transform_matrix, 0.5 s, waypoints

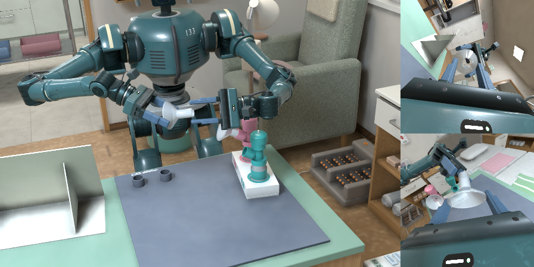R 528 -110 1069, 44 79 -42, 87 -49 0, 79. L 556 -44 1082, -13 -99 3, -51 10 85, 44. Base. Camera 1798 -328 1673, -86 21 -46, 26 96 -6
right matrix: 0.208 0.871 0.445 0.528 0.369 -0.491 0.789 -0.110 0.906 0.000 -0.423 1.069; gripper: 0.079
left matrix: 0.848 -0.513 -0.134 0.556 -0.098 0.098 -0.990 -0.044 0.522 0.852 0.033 1.082; gripper: 0.044
base: 0.000 0.000 0.000

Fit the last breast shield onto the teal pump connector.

right matrix: 0.195 0.962 0.194 0.537 0.740 -0.274 0.614 -0.037 0.644 0.024 -0.765 1.007; gripper: 0.066
left matrix: 0.899 -0.401 0.177 0.562 -0.070 -0.530 -0.845 0.089 0.432 0.748 -0.504 1.053; gripper: 0.096
